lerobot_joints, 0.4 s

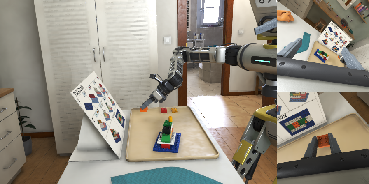R joints 90 62 -108 118 -148 82 105, 498 -351 883, 60 -45 -66, -60 -80 0, 30. L joints 31 90 22 139 -83 63 61, 360 232 1216, 84 -41 -36, -25 -87 42, 110. Torso joints 357. Base. Camera 935 713 1263, -35 -90 -26, -93 37 -5
{"right_j1.pos": 89.5, "right_j2.pos": 62.3, "right_j3.pos": -108.0, "right_j4.pos": 117.8, "right_j5.pos": -148.4, "right_j6.pos": 82.0, "right_j7.pos": 104.7, "right_grip.pos": 28, "left_j1.pos": 31.3, "left_j2.pos": 89.6, "left_j3.pos": 21.7, "left_j4.pos": 138.5, "left_j5.pos": -83.1, "left_j6.pos": 63.3, "left_j7.pos": 60.6, "left_grip.pos": 100, "t1.pos": 357.1, "forward.pos": 0.0, "left.pos": 0.0, "turn_left.pos": 0.0}

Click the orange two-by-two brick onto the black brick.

{"right_j1.pos": 90.1, "right_j2.pos": 45.0, "right_j3.pos": -104.7, "right_j4.pos": 116.3, "right_j5.pos": -142.4, "right_j6.pos": 94.6, "right_j7.pos": 112.1, "right_grip.pos": 0, "left_j1.pos": 31.4, "left_j2.pos": 89.4, "left_j3.pos": 21.7, "left_j4.pos": 138.5, "left_j5.pos": -83.1, "left_j6.pos": 63.4, "left_j7.pos": 60.6, "left_grip.pos": 100, "t1.pos": 357.1, "forward.pos": 0.0, "left.pos": 0.0, "turn_left.pos": 0.0}
